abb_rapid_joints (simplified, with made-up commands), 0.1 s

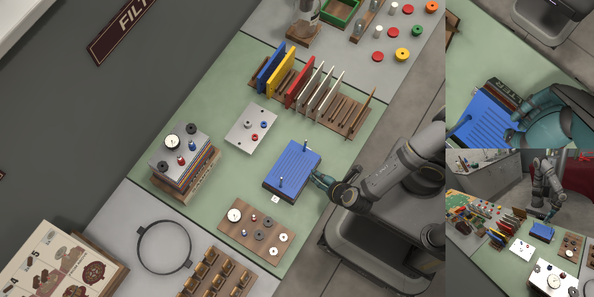R joints -3 4 60 132 -55 56 -70, 342 201 876, 94 -23 -24, -25 -4 -97, 12, tips 15 33 103, 18 58 106, 3 56 105. Torso joints 431. Base. Camera 220 682 2215, 28 -28 -92, -83 -56 -8
MoveAbsJ [-3.2,4.1,60.3,131.6,-55.2,55.5,-70.0], v10, fine, tool0;
g_MoveTo 11.6;
Set_thumb [15.4,32.9,102.6];
Set_index [18.3,57.9,105.9];
Set_middle [2.9,56.3,105.1];
Set_torso [430.5];
Set_base [0.0,0.0,0.0];

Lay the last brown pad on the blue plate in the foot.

MoveAbsJ [2.6,-10.3,51.0,134.4,-33.7,43.3,-80.2], v600, fine, tool0;
g_MoveTo 14.8;
Set_thumb [13.3,25.9,104.6];
Set_index [17.3,53.9,105.9];
Set_middle [2.9,53.5,105.1];
Set_base [-0.1,0.1,0.0];
